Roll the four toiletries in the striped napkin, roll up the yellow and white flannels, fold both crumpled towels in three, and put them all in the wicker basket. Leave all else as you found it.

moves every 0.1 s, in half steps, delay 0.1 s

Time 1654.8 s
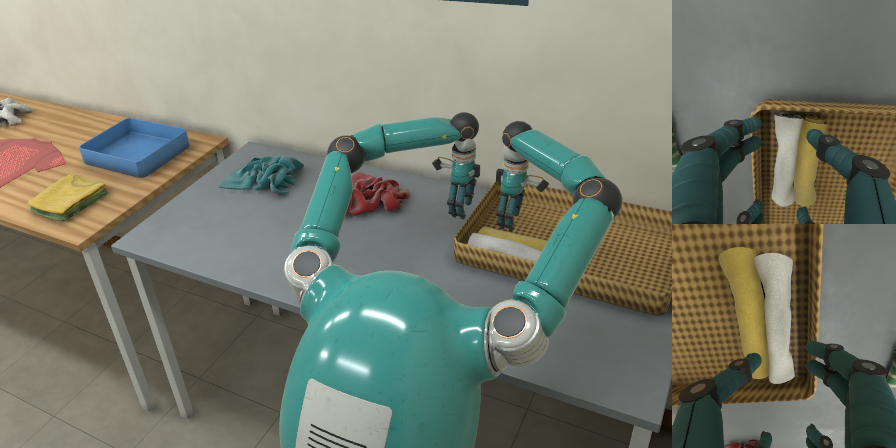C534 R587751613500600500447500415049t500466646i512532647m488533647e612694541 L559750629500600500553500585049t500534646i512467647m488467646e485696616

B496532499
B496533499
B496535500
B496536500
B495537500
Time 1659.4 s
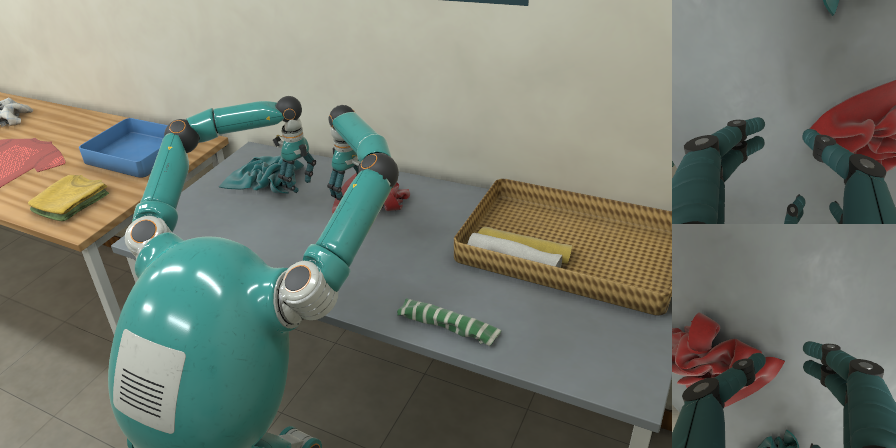C534 R485756666500600500422500437040t500471645i512528646m488528646e504699594 L448750678500600500575500566040t500529645i512472646m488471646e373698663

R484524538500532500500t500502500i500499500m500499500 L456500524500532500500t500498500i500501500m500502500
R483528536500528500500t500507498i500495499m500494499 L461502521500532500500t500494499i500505499m500505499
R484534534500528500500t500499501i500500501m500501501 L465504519500534500500t500503502i500499501m500499501
R483536532500528500500t500504500i500496500m500497500 L467504518500534500500t500502501i500499501
R483538532500528500500t500498501i500501501m500501501 L466502521500534500500i500499501m500500501
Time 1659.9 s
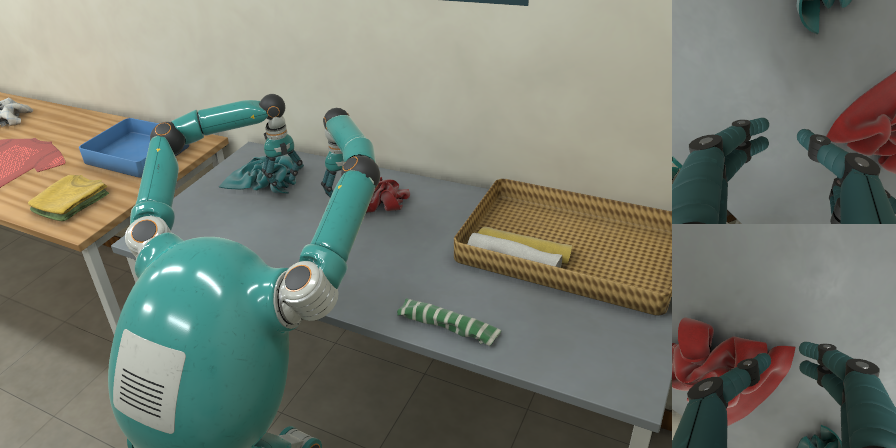C534 R480763676500600500408500462030t500477644i512524646m488525646e493705602 L437750684500600500592500540031t500524645i512476646m488475646e364700665

R484536534500528500500t500505499i500496499m500495499 L466502521501534502500t500500501m500499500
R486538533500528500500t500499501i500499501m500498501 L468504520501532502500t500496499i500503499m500503499e475502500
R487538530502526499500t500503500i500497500m500498500 L469504519500532500500t500499500i500501500m500501500e474500498
R489536522502518499500t500497501i500500501m500500501 L474502519500530500500i500501500m500502500
R494532515500510500500 L478504519500526500500
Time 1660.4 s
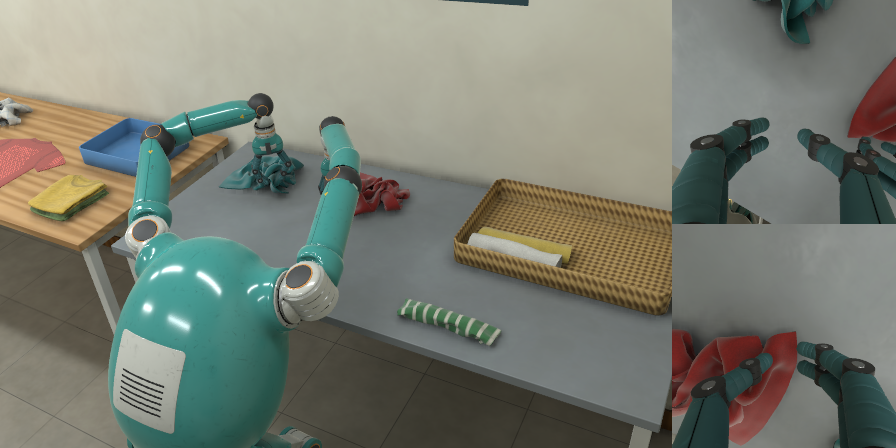C534 R476773684500600500401500485026t500479645i512521646m488522646e482716609 L428751689500600500599500510030t500523645i512476646m488476646e357701665

R498530508i500501500 L484504518500522500500
R498530505 L487506518500518500500
R499524503 L490504515500514500500
R499516503 L492502511500510500500
R500508500 L497500506500506500500
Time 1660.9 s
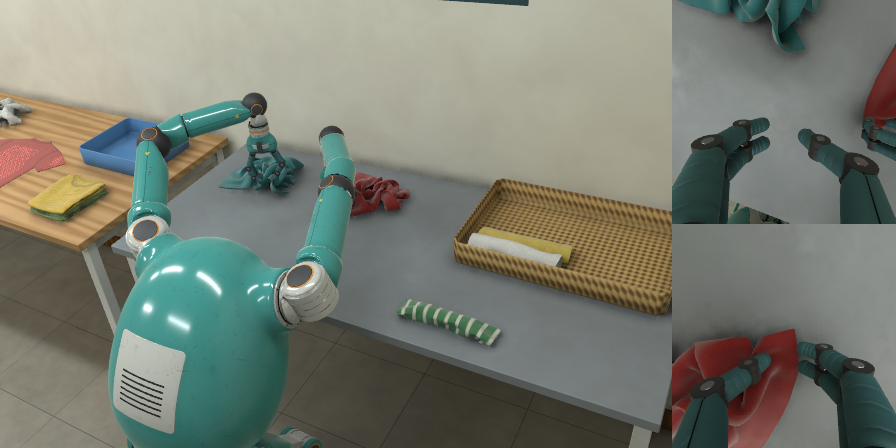C534 R475780685500600500401500488028t500477645i512522647m488522647e480721611 L425752694500600500600500493031t500524645i512476647m488477646e355703666

hold
hold
hold
R500504500
R500510500
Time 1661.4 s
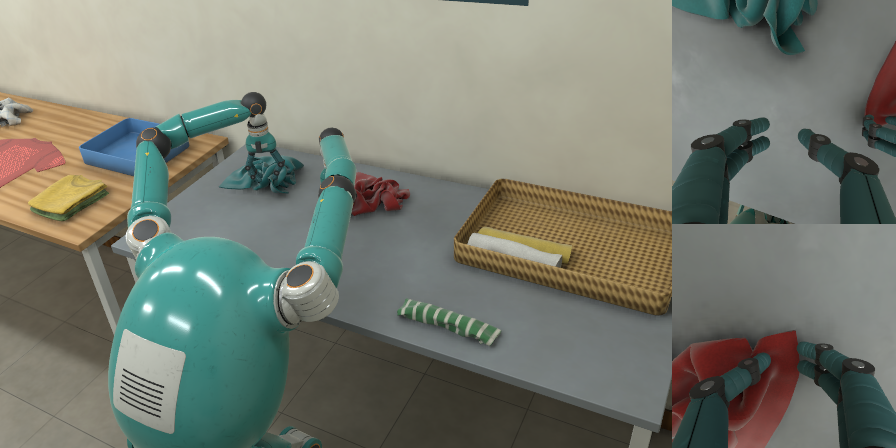C534 R475781685500600500401500488029t500477645i512522647m488522647e480721610 L424752694500600500600500491031t500524645i512476647m488477646e355703666

R499512498
R501512497
hold
R499506498500500500500
L500502500
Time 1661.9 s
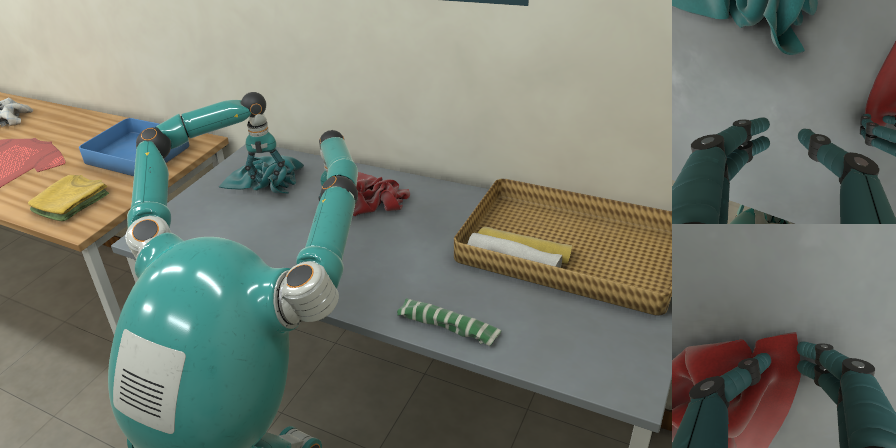C534 R475783685500600500401500488028t500477645i512522647m488522647e482721610 L424752694500600500600500491031t500524645i512476647m488477646e355703666

hold
hold
Rt500505499i500495499m500495499
R500506500t500511497i500491497m500490497
R500508500t500515495i500488496m500487496
R497508499500500500500t500511496i500491497m500491497
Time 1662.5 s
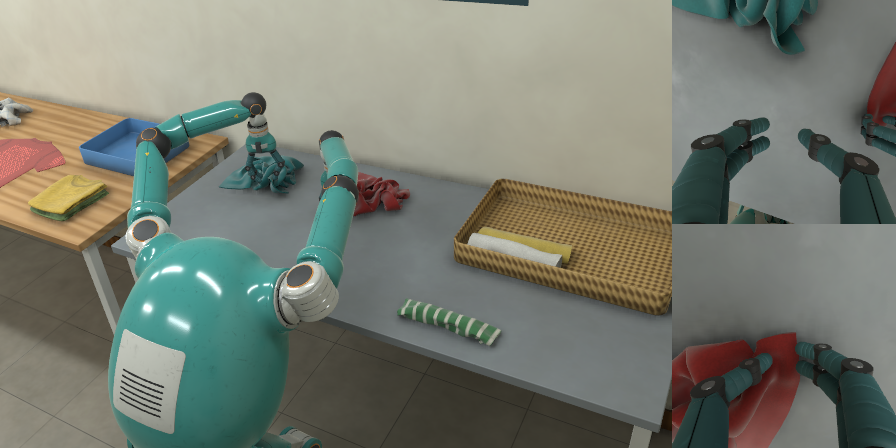C534 R476783685500600500401500488017t500483643i512517645m488516645e482721610 L424752694500600500600500491031t500524645i512476647m488477646e355703666

Rt500503500i500497500m500497500
Rt500498502i500500501m500501501
R500504500t500496503i500502502m500502502
R500508500
Rt500496502m500502501
Ri500501501m500501501
Rt500495503m500501501
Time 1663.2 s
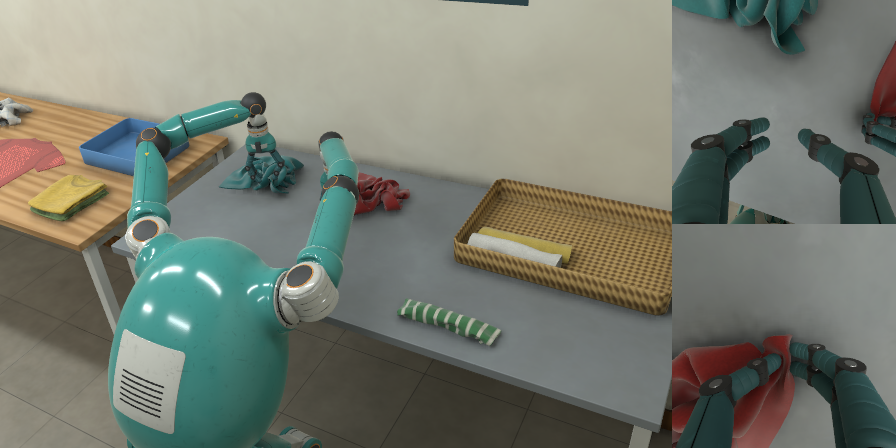C534 R475784685500600501401500488010t500488643i512515646m488514646e482721610 L424752694500600500600500491031t500524645i512476647m488477646e355703666

Rm500501501
Rt500494502i500501500m500502500
Rt500493502i500503500m500503500
Ri500504500m500504500
Rt500492503
Rt500491503
Rt500493503
Rt500500501i500497499m500496499
Rt500506499i500492498m500491498
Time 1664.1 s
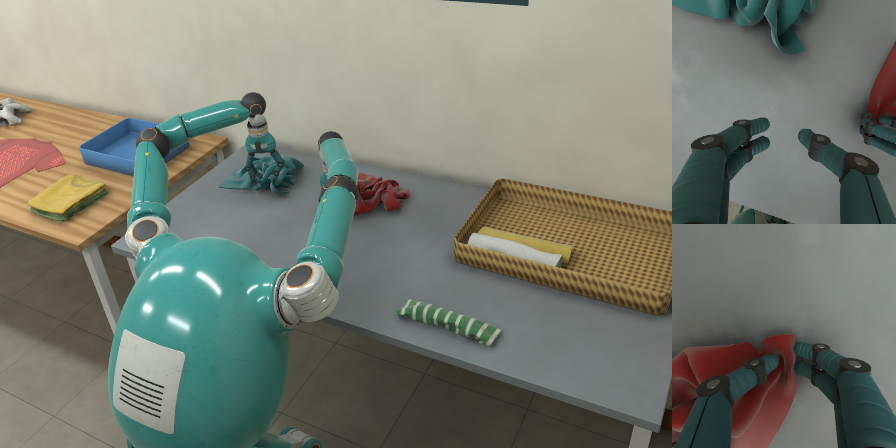C534 R475784685500600501401500488016t500485643i512519646m488518646e482721610 L424752694500600500600500491031t500524645i512476647m488477646e355703666

Rt500512496i500487496m500487496
Rt500514494i500486495m500486495
Rt500512495i500489496m500489496
Rt500512495i500490497m500489496
Rt500513495
Rt500514493i500488495m500487494
R500508500t500516492i500486494m500486494
Rt500517492m500485494
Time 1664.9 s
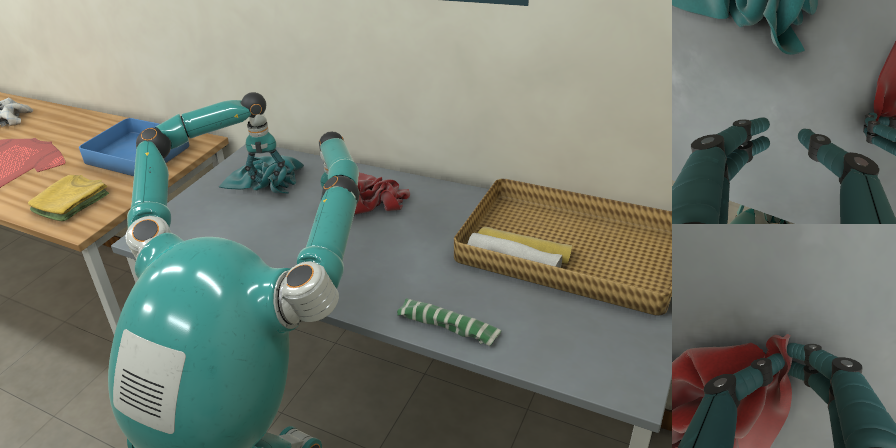C534 R476784685500600501401501488000t500493642i512510644m488509645e482721610 L424752694500600500600500491031t500524645i512476647m488477646e355703666

R497508499
Ri500486494m500485493
Rt500517491i500485494
Rm500484493
hold
Ri500485493
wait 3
R498504496498502501500
R496498493
R496494488498504501500t500518490
R496490484498504501500
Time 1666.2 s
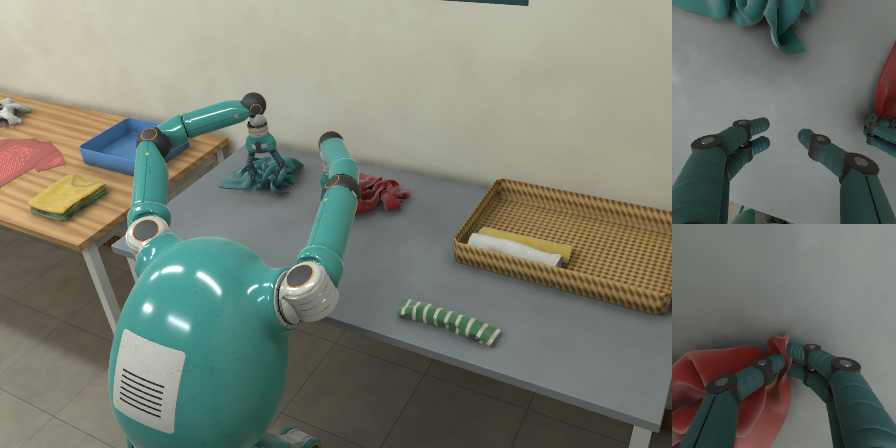C534 R475783684500600500400500490000t500493642i512509645m488509645e484720609 L424752694500600500600500491031t500524645i512476647m488477646e355703666

R492490473498506501500
R488492461498506501500
R486494453498506501500
R485498451500506500500
R485498451500506500500e538466473 L500500500
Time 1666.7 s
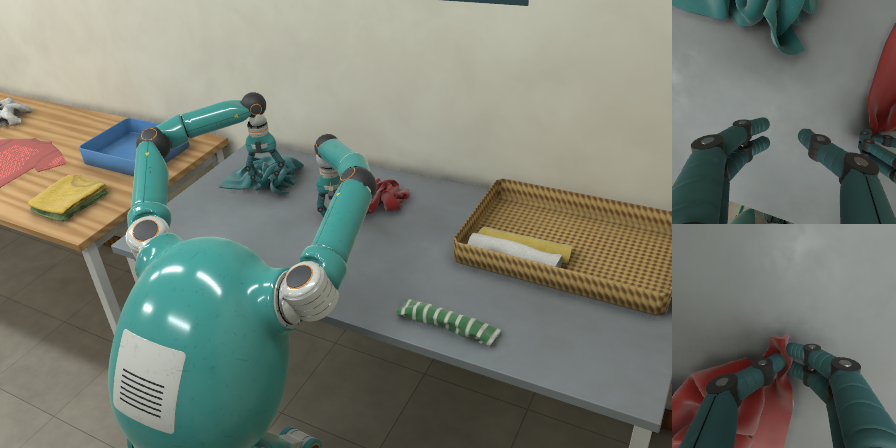C534 R472782674500600500400500496000t500493642i512509645m488509645e496711603 L424752694500600500600500491031t500524645i512476647m488477646e355703666

R487500450498506501500e531468474
R487500450498506501500e528472476
R485500451498506501500e525474475
R485500451498506501500e522476477
R485500451498506501500i500485493
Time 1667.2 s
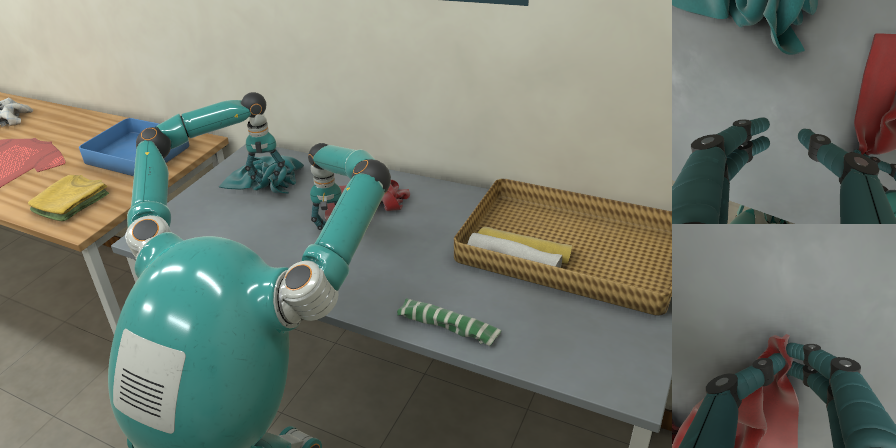C534 R468781660500600500400500501000t500493642i512509645m488509645e503703596 L424752694500600500600500491031t500524645i512476647m488477646e355703666

R485500451500506500500
R486498453500506500500
R486500453498506501500
R486500453498506501500e512480480
R485500451500506500500e509476479
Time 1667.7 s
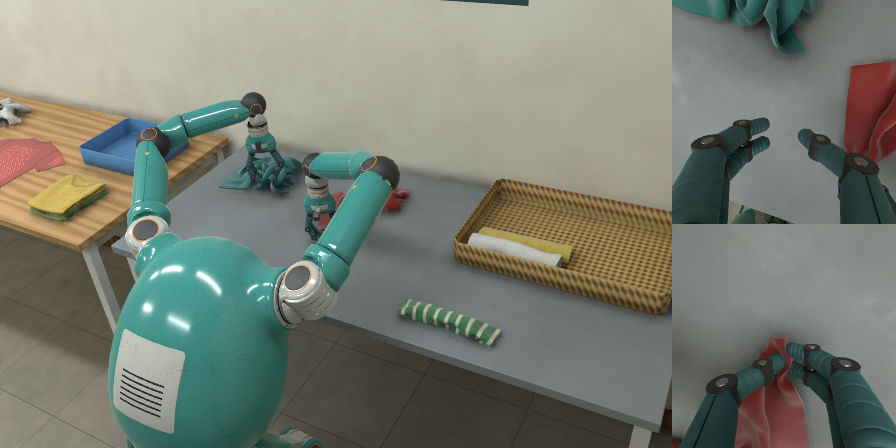C534 R464781648500600500400500507000t500493642i512509645m488509645e508698591 L424752694500600500600500491031t500524645i512476647m488477646e355703666

R485500451500506500500e510480481
R488500452498506501500e510482481
R486500453498506501500
R485500451498506501500
R485500451500506500500i500485493
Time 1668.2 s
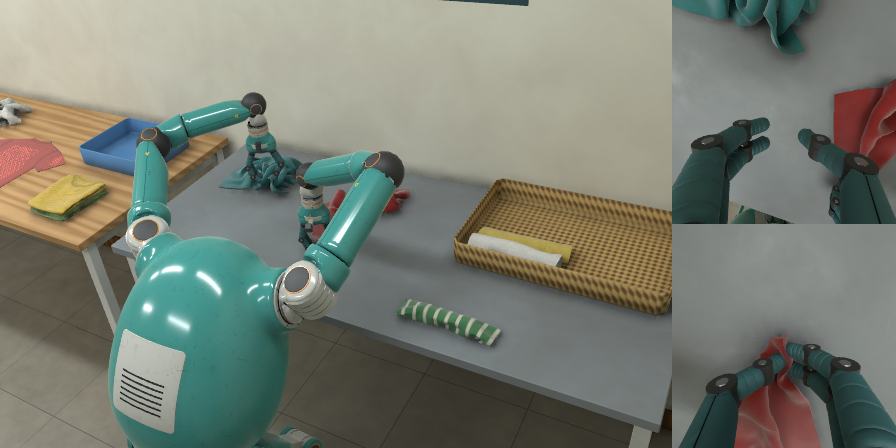C534 R460781633499600500401499513000t500493642i512509645m488509645e510693586 L424752694500600500600500491031t500524645i512476647m488477646e355703666

R488500452500506500500
R486500453498506501500
R489500463498504501500e499486489
R493500474500504500500
R495500487
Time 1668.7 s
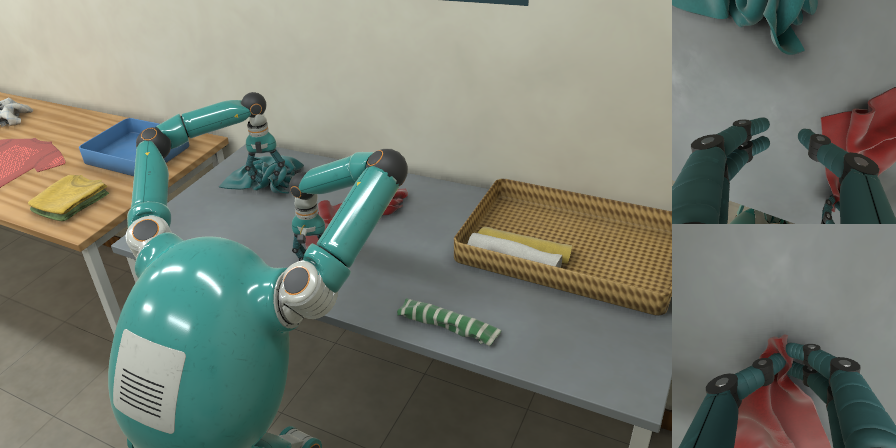C534 R457781624500600500402500518000t500493642i512509645m488509645e511689582 L424752694500600500600500491031t500524645i512476647m488477646e355703666

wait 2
R500500500
Li500501500
L509506495500498500500
L519512490500494500500
L531522481501490502500
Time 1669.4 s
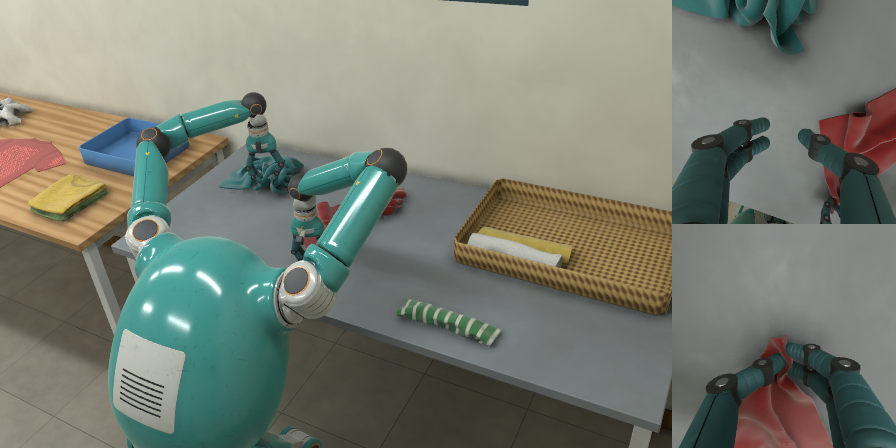C534 R457781623499600500402500518000t500493642i512509645m488509645e511689582 L426753694500600500600500492030t500524645i512477646m488477646e357703666

L541528475501488502500t500499500m500501500
L547532473500486500500
L547534473500484500500
L547534473500484500500
L547532473500486500500i500501500
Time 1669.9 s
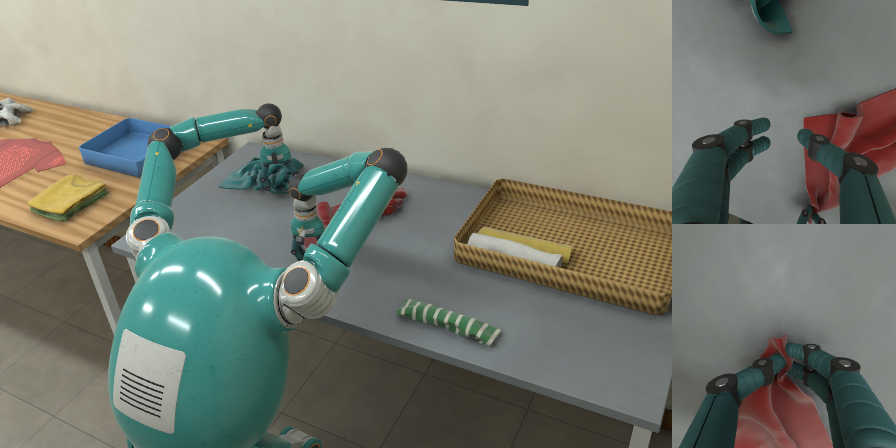C534 R457781623499600500402500518000t500493642i512509645m488509645e511689582 L437761687499600500600501505029t500523645i512477646m488478646e366705667

L541534475500488500500
L532534480502490499500
L525534487501494497500e516506500
L516532491499496498500
L511530494
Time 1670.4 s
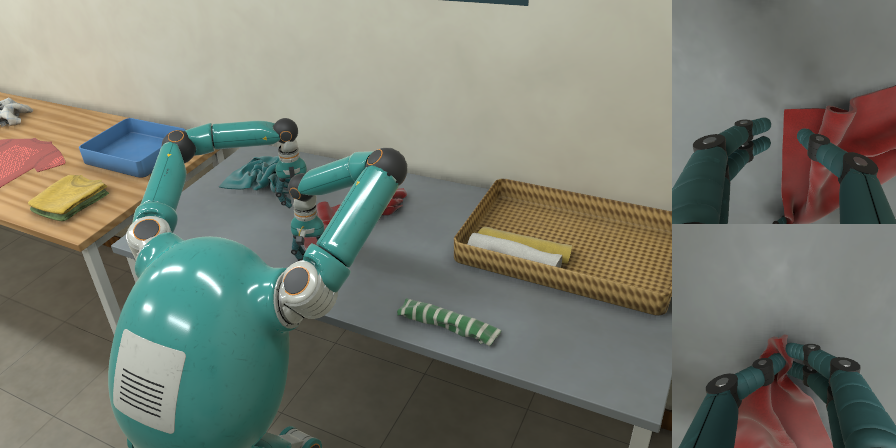C534 R457781623499600500402499518000t500493642i512509645m488509645e511689582 L446770681500600501599500514028t500523645i512478646m488478646e372708668

L509532495500498500500
L509532495500498500500
L509530495500498500500
L507526496500498500500
L505520497500498500500
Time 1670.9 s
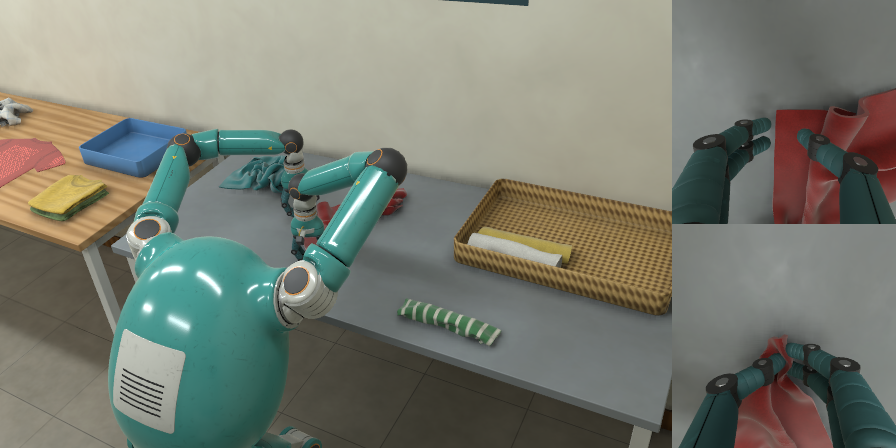C534 R457781623499600500402499518000t500493642i512509645m488509645e511689582 L448779680499600500599501516028t500523645i512478646m488478646e375712668

L504512498
hold
hold
L501504502
L501508502
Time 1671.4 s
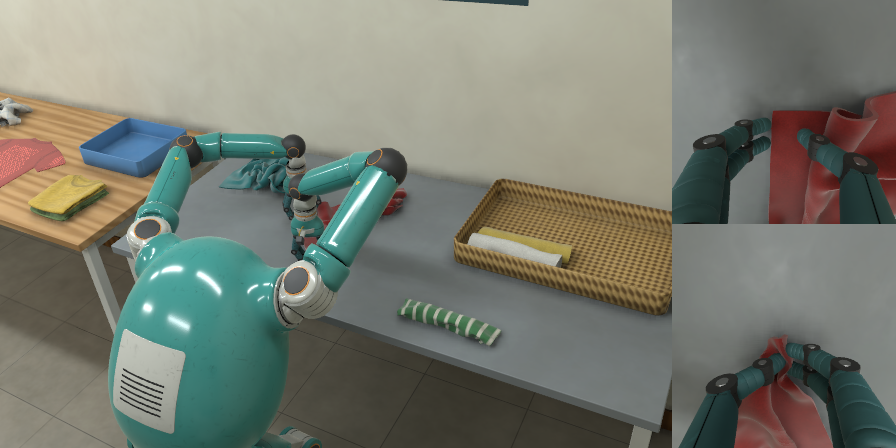C534 R457781623499600500402499518000t500493642i512509645m488509645e511689582 L449781680499600500599501517028t500523645i512478646m488478646e376713669

L502512499499500498500
L502510499
L500506500
hold
hold
Lm500499500
